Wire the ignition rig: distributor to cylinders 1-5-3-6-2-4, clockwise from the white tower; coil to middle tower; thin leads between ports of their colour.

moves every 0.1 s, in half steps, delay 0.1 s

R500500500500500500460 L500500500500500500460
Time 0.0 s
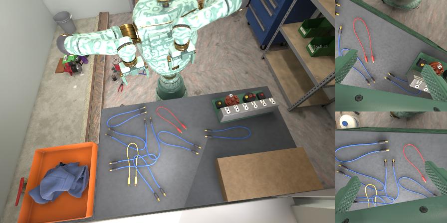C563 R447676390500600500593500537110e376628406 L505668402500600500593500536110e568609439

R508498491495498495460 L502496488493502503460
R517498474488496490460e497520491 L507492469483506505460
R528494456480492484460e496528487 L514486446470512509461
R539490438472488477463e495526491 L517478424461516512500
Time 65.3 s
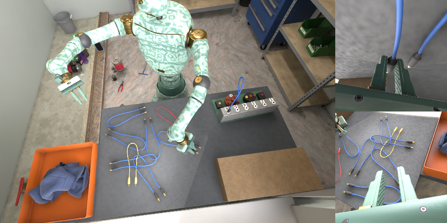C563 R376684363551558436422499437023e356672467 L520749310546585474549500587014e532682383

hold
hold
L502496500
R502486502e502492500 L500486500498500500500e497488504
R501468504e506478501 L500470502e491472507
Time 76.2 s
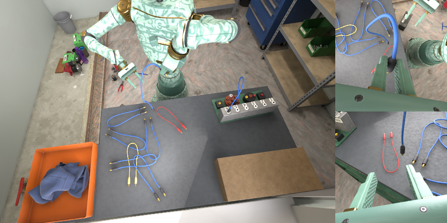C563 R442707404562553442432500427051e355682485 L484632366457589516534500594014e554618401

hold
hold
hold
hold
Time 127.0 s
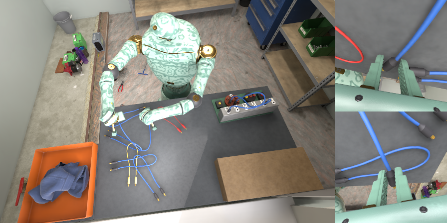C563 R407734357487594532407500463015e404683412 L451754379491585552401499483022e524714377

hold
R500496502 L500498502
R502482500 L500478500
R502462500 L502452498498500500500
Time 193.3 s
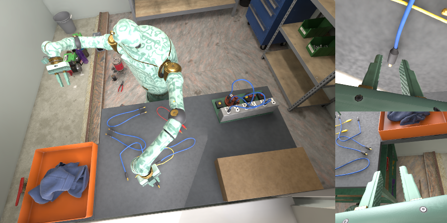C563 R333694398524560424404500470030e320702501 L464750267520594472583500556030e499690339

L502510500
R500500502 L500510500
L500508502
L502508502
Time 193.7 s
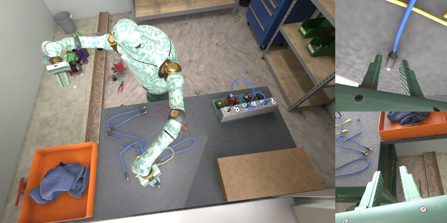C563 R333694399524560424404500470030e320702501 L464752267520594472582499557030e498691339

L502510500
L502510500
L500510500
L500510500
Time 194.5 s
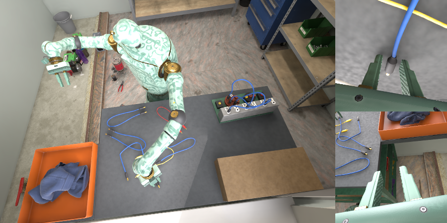C563 R333694398524560424404500470030e320702501 L464755267520594472582500557030e498693339

hold
hold
L500500502500500500470
hold
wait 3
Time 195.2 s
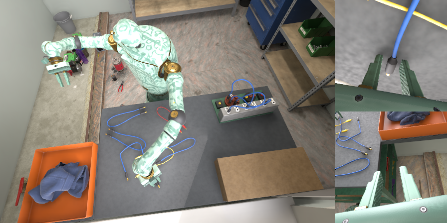C563 R333694399524560424404500470030e320702501 L464755267520594472582500557030e498693339

hold
hold
hold
L502498500
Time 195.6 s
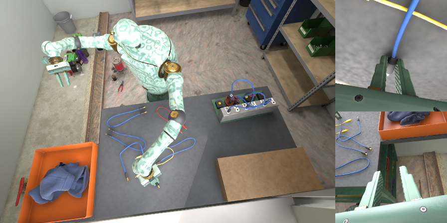C563 R333694399524560424404500470030e320702501 L464755267520594472582500557014e498693339

L502486500
L502470500
L500466502
L500470502
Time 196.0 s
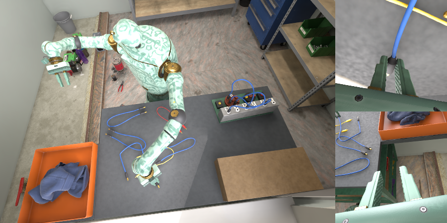C563 R333694399524560424404500470030e320702501 L464751267520594472582500557014e498691339

L500482502
hold
hold
hold
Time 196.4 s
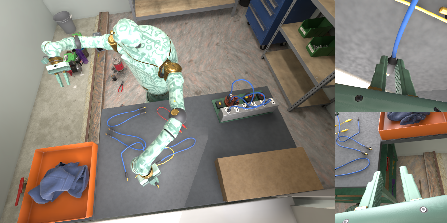C563 R333694399524560424404500470030e320702501 L464748268520594472582499557014e499689339

L502498500
R502492502 L502492500498500502500
R502480502e504486501 L502478500e501482504
R504466503e506470501 L502466502e492468509
R503456505e508460503 L501454504e488460510
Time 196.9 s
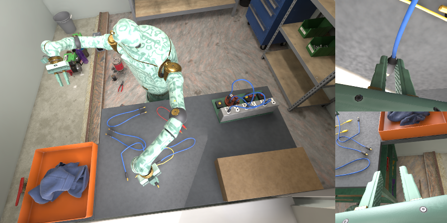C563 R333692399524560424404500470030e320700501 L464746267519594471582500557014e499687340

R501452504500500502500e508458499 L502450502e488458510
R500448502e508456499 L500448500e488456512
R502454500e508458499 L500454500e488460510
R502462500e506464501 L502462502e488466510
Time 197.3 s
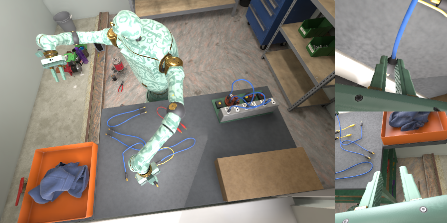C563 R334680399523560423405499470030e322688501 L464734268519594471582501557014e496676342

R500466500e508466503 L502466500e488470508
R500466500e508464503 L500464500e488470510
R500466502e508464503 L500464502e486468510
R500462502e508462503 L500462502e486466510
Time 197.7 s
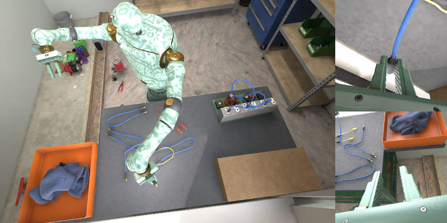C563 R334673399523560423405499470030e323682501 L464727268519594471582501557014e494671344

R502464500e506464501 L500464500e486470510
R500470500e506470501 L500470500e486476508
R500470500e506470501 L500472500e486476508
R500470502e506470501 L502470500e486476508
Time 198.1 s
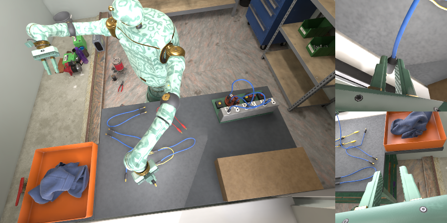C563 R334666399523560423405499470030e324675501 L464720268519594471582501557014e490664346

R500468502e506468501 L502468500e482476509
R500468500e506466501 L500466500e480476511
R500470500500500498500e506468501 L500468500e478478510
R500470500e506468501 L500470500e474482512
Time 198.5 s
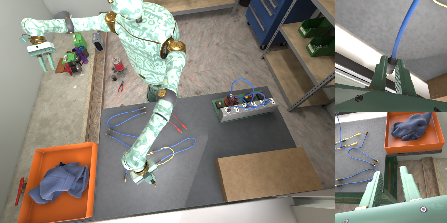C563 R334659399523560423405499470030e326667501 L464713268519594471582501557014e486659348

R500476500e506468503 L500474500e463488514
R500486500e505478505 Le455500516
R500496500
hold
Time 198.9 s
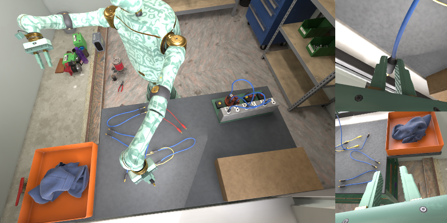C563 R334654399524560424405500470030e327661502 L464708267519594472582501557014e479657351

L500498500
hold
hold
R502498502500500500520 L501476504
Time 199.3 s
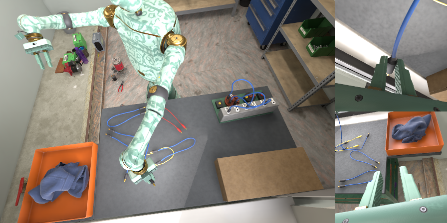C563 R333654398524560424405500470030e327661502 L464708267519594472582500557014e478657351

L499452504
L500432512
R502498500 L498420524502498500500
R504498501500498500500 L498414534506496503500
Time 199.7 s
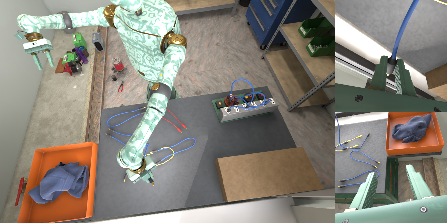C563 R333654398524560424405500470050e327661502 L464699268519594471582501557014e483650350

R506500499 L495414540505496505500
R507502497500498500500 L496414544506496503500
R509502497500496500500 L498418548508496503500
R509504497498496500500 L496420558507496505500
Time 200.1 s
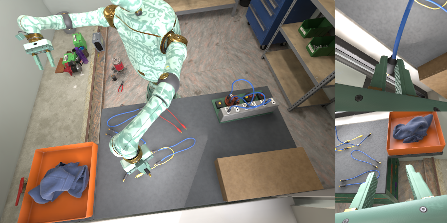C563 R334655398525560424405500469050e327661501 L463681276518595474581500559014e491636352

R511506496498496500500 L494422568509496508500
R513506494500496500500 L495424578511494508500
R516506493500494500500 L494426584513492508500
R516510493498492500500 L493426588513492508500
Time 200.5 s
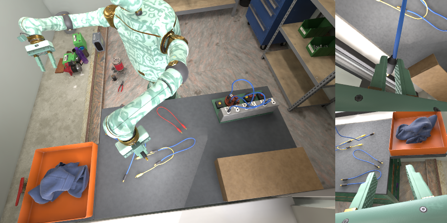C563 R337656397527560424406500466050e327662500 L462664291514597480578501562014e501624356

R517512493498492500500 L493426590512490510500
R520514491498492500500 L491424590514490513500
R522518490500492500500 L487420587516490513500
R525524486500490500500 L480412570518488515500
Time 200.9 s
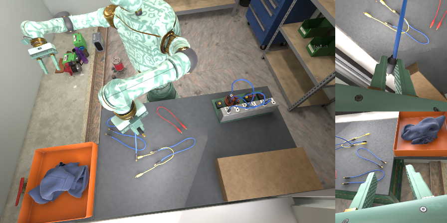C563 R340659395532559426408500460050e327664498 L461647310508599489574501567014e508614362

R529532483498486500500 L470406554519486520500
R534540481498484498500 L457424549519484521500
R538546478498484498500 L446450554520482524500
R541554477496484497500 L442476563520482528500
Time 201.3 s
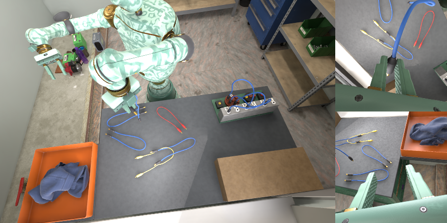C563 R347666391540558429413500451050e328668495 L455629324495600503566501575014e504606368

R541556477496482499500 L443496571519482530500e537536474
R542556479498482500500 L444500565519482530500e534548467
R542556479498482498500 L444500555519482530500
R538558480498484498500 L439496548520482528500
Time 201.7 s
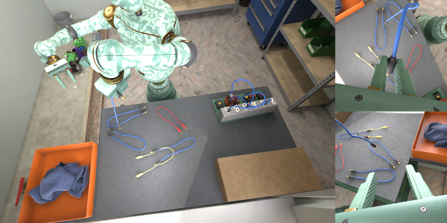C563 R356678386549556434420500440050e329675490 L442627338474596515555502583014e508612364

R538558480498484498500 L438494544518482527500
R536554482498484498500 L439494546516482527500
R531548485498486500500 L447496550514484525500
R524540488498490500500 L456498553511488520500
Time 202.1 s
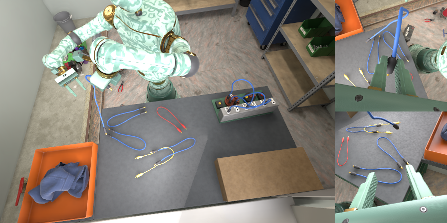C563 R364691381559554440428500430050e332682484 L429626348454586521543500590014e509620359

R520532491498492500500 L466498553507492517500
R515524495500494500500 L478498547504494513500
R511516496500496500500 L485498538503496509500
R507510497 L491498529503498507500
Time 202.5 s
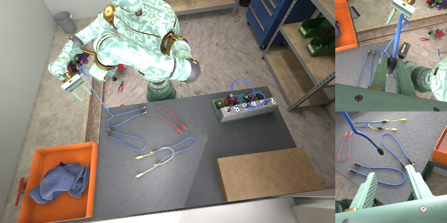C563 R368699379563553443433500426050e334686481 L421626359443579522536500593014e511625356

R504506499500498500500 L495498519
R502504500 L498498510
hold
hold
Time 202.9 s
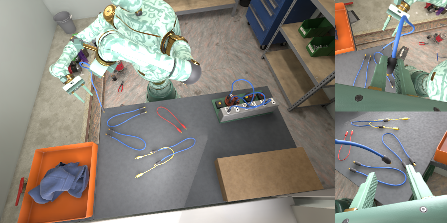C563 R369700378564553444434500425050e335686480 L420626363440577523535500593014e511626356

hold
L502500502500498502500
hold
L502498500500500500500
